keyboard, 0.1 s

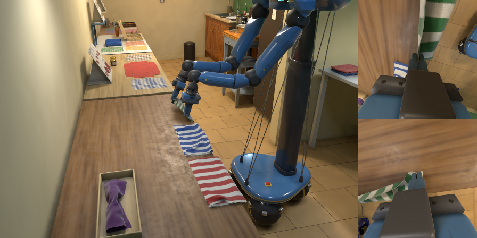R -48 683 1787, -42 90 -8, -20 0 98, 2. L 31 696 1563, -21 98 -4, 96 21 20, 6. Base. Camera 1540, -1 42 91, 100 2 0

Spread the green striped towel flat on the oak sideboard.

R> x1 L> x6 B 1 0 0.0
